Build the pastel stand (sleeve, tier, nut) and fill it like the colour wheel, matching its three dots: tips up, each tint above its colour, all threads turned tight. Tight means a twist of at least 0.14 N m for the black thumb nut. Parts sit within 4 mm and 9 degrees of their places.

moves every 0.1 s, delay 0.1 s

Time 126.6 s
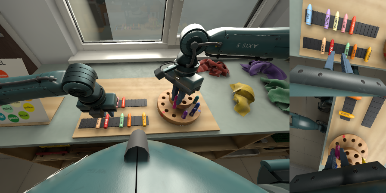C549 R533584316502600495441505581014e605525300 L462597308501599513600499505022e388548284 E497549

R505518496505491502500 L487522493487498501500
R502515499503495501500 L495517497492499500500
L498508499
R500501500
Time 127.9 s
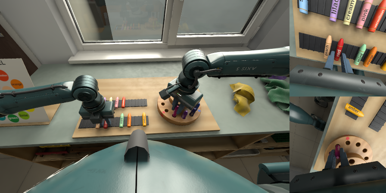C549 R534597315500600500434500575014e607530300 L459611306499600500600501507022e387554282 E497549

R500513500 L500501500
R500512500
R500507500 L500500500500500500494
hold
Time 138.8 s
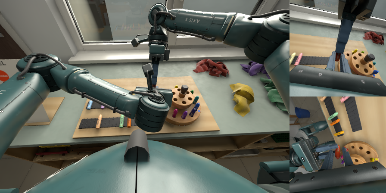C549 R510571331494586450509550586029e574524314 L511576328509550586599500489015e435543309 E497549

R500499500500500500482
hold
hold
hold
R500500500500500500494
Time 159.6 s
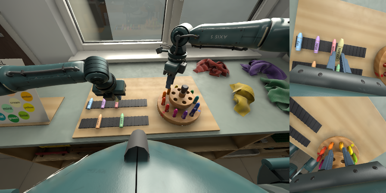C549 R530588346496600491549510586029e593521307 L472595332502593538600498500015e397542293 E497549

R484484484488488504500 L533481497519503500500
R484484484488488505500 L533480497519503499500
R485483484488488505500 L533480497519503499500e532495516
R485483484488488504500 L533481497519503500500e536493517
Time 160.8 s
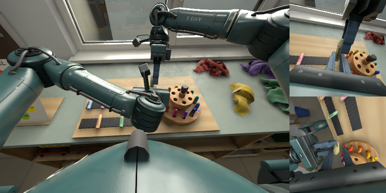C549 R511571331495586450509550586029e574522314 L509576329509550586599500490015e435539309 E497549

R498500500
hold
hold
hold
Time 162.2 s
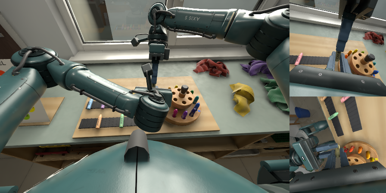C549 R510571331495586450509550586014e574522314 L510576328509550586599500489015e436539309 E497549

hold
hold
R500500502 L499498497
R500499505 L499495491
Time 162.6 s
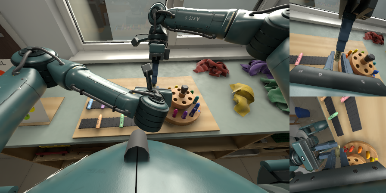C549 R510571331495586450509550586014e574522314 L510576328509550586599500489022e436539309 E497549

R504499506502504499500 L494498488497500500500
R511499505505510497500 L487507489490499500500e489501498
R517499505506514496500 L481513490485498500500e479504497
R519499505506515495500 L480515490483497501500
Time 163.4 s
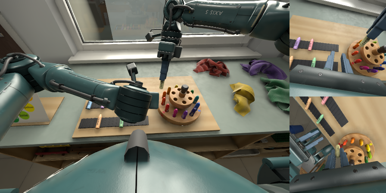C549 R521570336490594466542535584014e588516308 L497583319506577564600497495022e421544306 E497549

R519499505507515495500 L480514489484497501500
R519499505506516495500e516489488 L479514489484497501500
R519498505506516495500 L479514489483498501500
R519498505507515494500 L480513489483498500500
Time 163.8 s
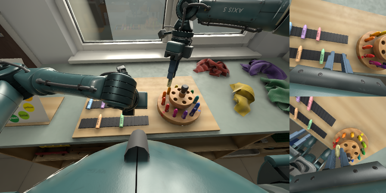C549 R528569338490597477560524576014e594514305 L490588315503589546600498499022e414547303 E497549

R519499505507515494500 L480513489483497500500
R519499505507515495500 L480513489483497501500
R518501505507515495500 L482515490484498501500e483505489
R516505504507516495500 L484518491484498500500e485505489
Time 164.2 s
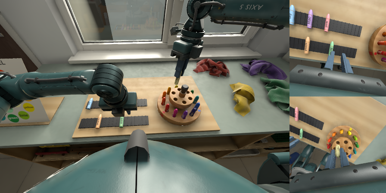C549 R537569340494599489578512562014e600510300 L481594310501597522600498503022e405550298 E497549

R512510503506514496500 L488519493486498500500
R508515502504510497500 L494519496490498501500
R505514502503506498500 L498514498494499501500
L499507499
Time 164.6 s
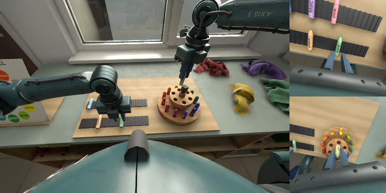C549 R543574342499600499589501545014e603511297 L476603307500600501600500506022e401555294 E497549

hold
R499500499500500500500
hold
R500500500
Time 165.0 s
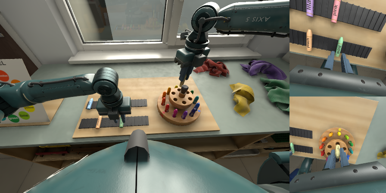C549 R543575342500600500590500544014e603511297 L475604307500600500600500506022e401555294 E497549

hold
hold
R500507501 L501507500
R499515501500499500500 L501514501
R499516500 L501517501
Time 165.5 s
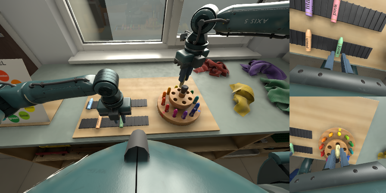C549 R543578342500600500590500544014e603512298 L476607307500600500600500506022e401556294 E497549

R500513500 L500514500
R500512500 L500508500
R500512500 L500504500500500500489
R500512500
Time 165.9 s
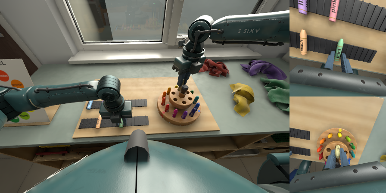C549 R543583342500600500590500545014e603514299 L476611307500600500600500506022e401558293 E497549

R500510500
R500506500 L500500500500500500494
hold
hold
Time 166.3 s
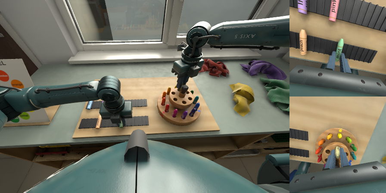C549 R543586342500600500590500545014e603515300 L476611307500600500600500506015e401558293 E497549

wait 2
R500501500500500500510 L500493501502500500500
R500500500500500500507 L501485502504501500500
R500491500499499500500 L504479504508501500500
R499479499499497501508 L507476506512502499500
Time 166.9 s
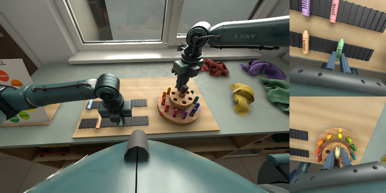C549 R543585342500600499589501545021e603515299 L477606308500600507600500505015e402556294 E497549

R495466498498494502500 L511478509514502499500
R492461496496492502500e495485497 L514483512515502500500
R489471496494488504500 L516486513516502500500
R488487495493485505500 L516485512516502499500
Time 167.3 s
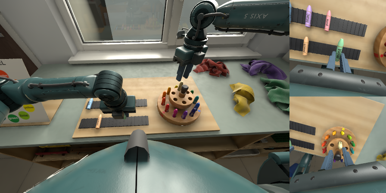C549 R539571341496600494583507555029e601510299 L482598313501596529600498502015e406552298 E497549

R486496494492483505500 L517485512516502499500
R484499494492483505500 L517485512516503500500e516491510
R483500493492483506500 L516485512516503500500e517490509
R483501492492483506500 L516484513516502499500e516492508
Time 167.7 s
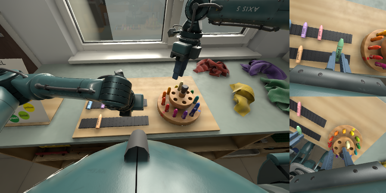C549 R533570338491598480565520573029e597513303 L489591318503586551600498497015e413549302 E497549

R483502493493483506500 L516484512515502499500e516491508
R482502493493483506500 L517484512515502500500
R482501493492483506500 L517484512516502500500
R483502492492483505500 L517484512516503499500
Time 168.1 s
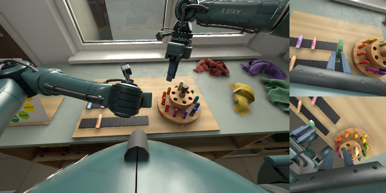C549 R526570335490594469546532583029e592515306 L496585323505574567600498494015e419546305 E497549

R483502493492483505500 L516483511516503499500
R482501493492483506500 L516483511516502500500
R482501494493483506500 L518485509514502500500
R483501494494485505500 L520488506511502499500
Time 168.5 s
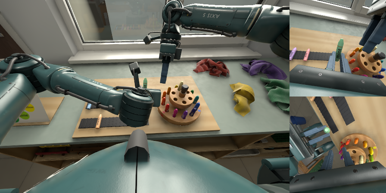C549 R517571332493588454517547587029e582520312 L504577328508555583600500490015e428542308 E497549

R484500497496491503500 L517493503506501499500
R485500500 L512498500502500500500e515497502
R488500501 L508500499
R492500501 L505500500
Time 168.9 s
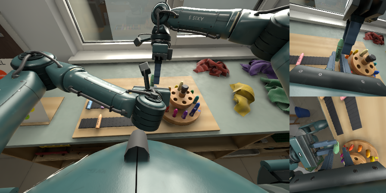C549 R511571331494586450509550586029e575522314 L510575329509550586599500490015e435541309 E497549

R496501500 L503500500
R498501500
R499500500
hold
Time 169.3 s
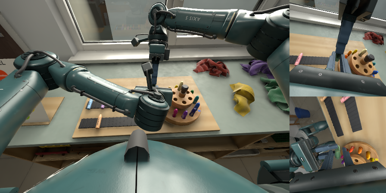C549 R510571331494587450509550586029e574522314 L510575329509550586599500489015e435542309 E497549

hold
R500499500500500500481
R500499501
hold
hold
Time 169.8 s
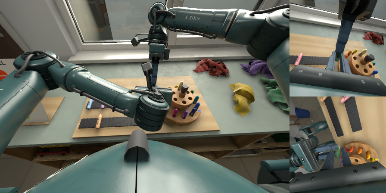C549 R510571331494587450509550586019e574522314 L510575329509550586599500489015e435542309 E497549

hold
L500500499500500500510
R500500500500500500494 L500500499500500500507
R500500500500500500504
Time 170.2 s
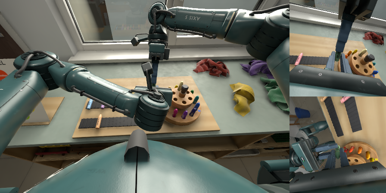C549 R510571331494587450509550586015e574522314 L510575328509550586599500489022e435542309 E497549

hold
R501499502 L500499497
R501499505 L499495492
R509496506503498500500 L487498492496500500500
R523492504508495500500 L467508498489498500500
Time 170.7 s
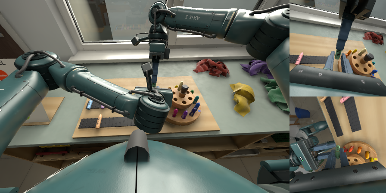C549 R510570332494587450509550586014e573522314 L510574327509550586599500489022e436542309 E497549

R533489504512493500500e531484488 L452516503483497501500e444503488
R537488504513493501500e534484485 L448517505481497501500e438500481
R537488504512493500500 L448516505481497500500e438502475
R537488504512492500500 L448517504481497500500e442503470
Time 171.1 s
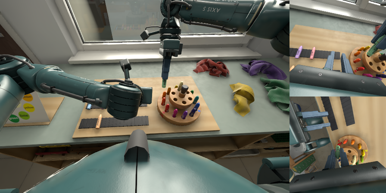C549 R522567334497593464501536593015e585517310 L492580327506567574600499493022e415543304 E497549

R537487504513492500500 L448516504481498501500e450499468
R537487503513493500500 L448516504482497501500e456497467
R535490503512493500500 L448515504482497500500
R531494504512492500500 L448515504481497500500
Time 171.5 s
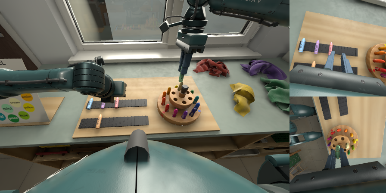C549 R540560336500599484488516598015e602513299 L467587329503587549600498498022e389542286 E497549

R525503504510494500500 L448515504481497501500
R519515503507496500500 L449515503481497501500
R512526502504497500500 L450516503481497501500
R505531501503498500500 L453518503482498501500
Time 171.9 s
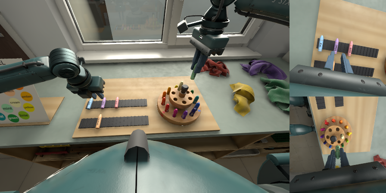C549 R550564338500600497480503598015e611517294 L444594330501597523600498503022e380543275 E497549

R501528500502499500500e505508498 L465519502484498501500e497500495
R500521500 L481521500488498500500
R500512500501500500500 L493517499493499500500
R500506500
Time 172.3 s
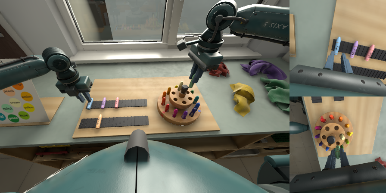C549 R551574338500600499479501598015e612520293 L432601331501600503600499506022e379543274 E497549

L500501500499500501500
hold
hold
hold
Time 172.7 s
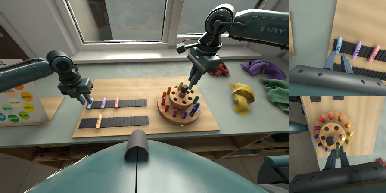C549 R551576338500600500479500598015e612520293 L432604330500600500600500506022e380544275 E497549

R499507500500499501500 L500508501
R498514500 L500516501
R499516499 L500518500
R499513499 L500514500
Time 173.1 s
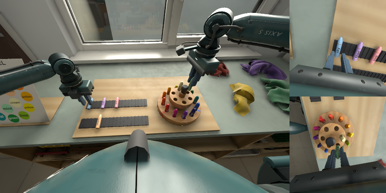C549 R551579337500600500478500597015e612522294 L432608331500600500600500506022e380546275 E497549

R500512500 L500509500
R500512500 L500504500500500500489
R500512500
R500510500
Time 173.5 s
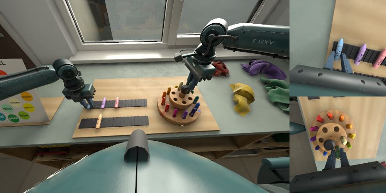C549 R550585337500600500478500597015e612524294 L431611331500600500600500506016e381547275 E497549

R500506500
hold
R500501500 L500500500500500500494
L500500500500500500504
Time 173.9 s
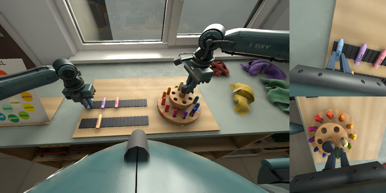C549 R551587337500600500478500597015e612525294 L431611331500600500600500506015e381547275 E497549

hold
hold
R500501500500500500510 L500490501503500500500
R500500500500500500507 L503479501507501500500
R500493500 L517474501513502500500
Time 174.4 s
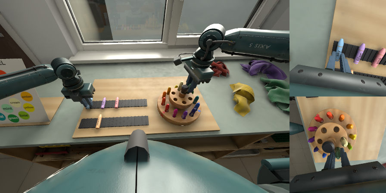C549 R551587337500600500478500597022e612525294 L432608331500600503600500506015e380547275 E497549

R500483500499501500500 L532475500517502500500
R499470499497501499500 L543477500518503499500e506495510
R495463498496502499508 L549481499519503499500e513497518
R487468497493504500500 L551482499519503499500
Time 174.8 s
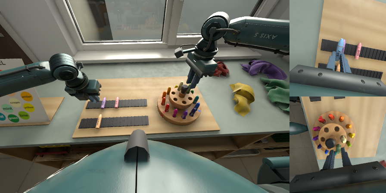C549 R550577337500600497479503598023e612522294 L446598331501596527600498502015e380544276 E497549

R480480496490506500500 L551482499519503499500
R472492495487508499500 L551482499519503499500
R467499494486508499500e469495521 L550481498519503500500
R465502493485508499500 L550481498519503500500
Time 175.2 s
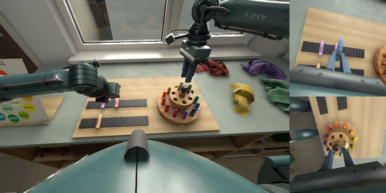C549 R538570335500598479490521597030e600517302 L471589330504582556600498496015e394545291 E497549

R464501493486509500500 L551480498520503499500e546500532
R464502493486509500500 L551480498520503499500e550497530
R464501494486509500500 L551480498519503499500
R464501495487508499500 L549481498518502499500
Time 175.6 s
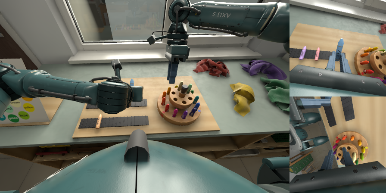C549 R525570332497592461502539592030e589518308 L491581330507565576600499492015e410545301 E497549

R467501496489506499500 L545484497516502500500
R475501498494503500500 L533490497510502500500e538496509
R485501500 L520496498
R491500501 L511499499
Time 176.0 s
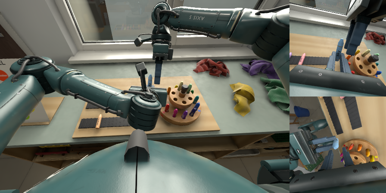C549 R512571331495587450509550586030e575521314 L508575329509550586599500489015e433544309 E497549

R494500501 L507501499
R496500501 L504500499
L502500500
L501500500
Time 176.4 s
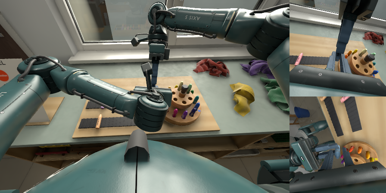C549 R510571331495587450509550586030e574521314 L510575328509550586599500489015e435545309 E497549

hold
hold
R500499500500501500481
hold
hold
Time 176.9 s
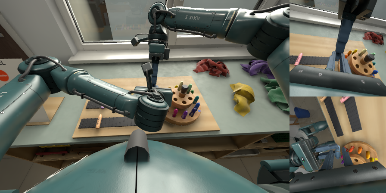C549 R510571331494587451509550586022e574521314 L510575328510550586599500489015e435545309 E497549

hold
R500500501499500500494
hold
R500500500500500500500
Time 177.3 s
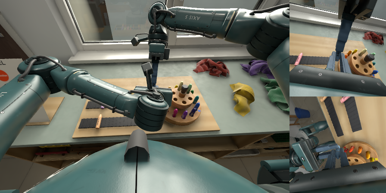C549 R510571331494586450509550586015e574521314 L510575328510550586599500489015e435545309 E497549

hold
hold
L500500500500500500510
L500500500500500500507
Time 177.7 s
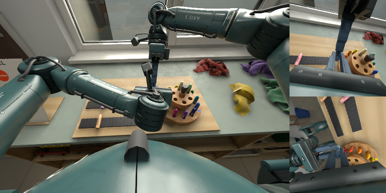C549 R510571331494587450509550586014e574521314 L510575328510550586599500489015e435545309 E497549

hold
hold
R500500501 L500499499
R501499503 L499497494
R503498505501501500500 L496495490499500500500
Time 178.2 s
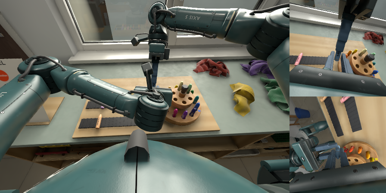C549 R510571331494587450510550586014e574521314 L510575328509550586599500489022e435545309 E497549

R513494502504506498500 L482502495492499500500
R525491498508512496500 L467512502485497501500
R532490496510515495500 L459517505482497501500e454505488
R533489496510515494500 L459518506481497500500e450501485
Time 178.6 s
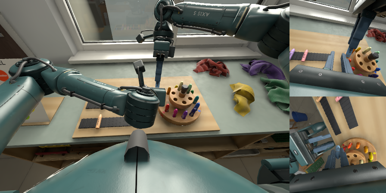C549 R516568332493590456519544588014e581519312 L503576326508560580600499491022e427546307 E497549

R532489496510515494500 L459517506481497500500
R532489496510515495500e532486478 L459516505481497501500
R533489496509515495500e531486476 L459516504481497501500
R533489496509515495500 L459516504482497500500
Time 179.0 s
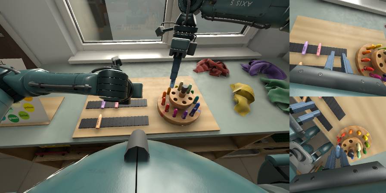C549 R531563330492596475544526586014e600511300 L483585329504582558600498496022e403547297 E497549

R532490496510515494500 L459516505482497500500
R531491496510515494500 L460515505481498501500
R528498497509515495500 L460515504481498501500
R524507497508513495500 L460515504481497500500
